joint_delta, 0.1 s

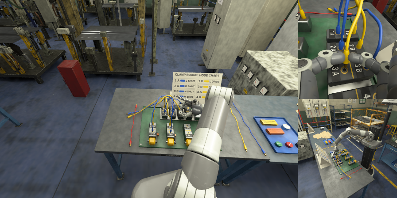R joints 40 72 -11 72 39 104 -95, 629 -253 99, 46 79 -41, 88 -47 8, 4, tips 0 -17 157, 30 105 172, 0 11 160, -30 94 176. Torso joints 893. Base. Head -13 45. Camera 19 139 904, 69 -16 -71, -22 -97 0

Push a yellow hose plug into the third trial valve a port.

R504508502497500498495496t500513493i500503498m500477485r500500500 B500500500
